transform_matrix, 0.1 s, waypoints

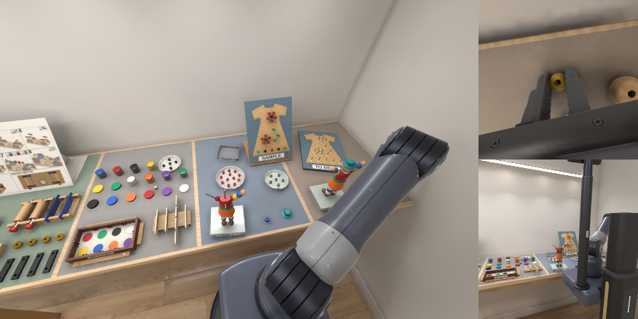R 357 -618 17, 6 -45 -89, -99 -14 0, 19. Base. Camera 18 135 700, 66 -14 -74, -21 -98 0
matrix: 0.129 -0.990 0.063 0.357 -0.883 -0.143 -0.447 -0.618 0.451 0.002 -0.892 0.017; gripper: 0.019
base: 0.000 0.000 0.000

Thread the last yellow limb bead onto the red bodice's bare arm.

matrix: 0.118 -0.991 0.063 0.357 -0.886 -0.134 -0.444 -0.617 0.448 -0.003 -0.894 0.031; gripper: 0.011
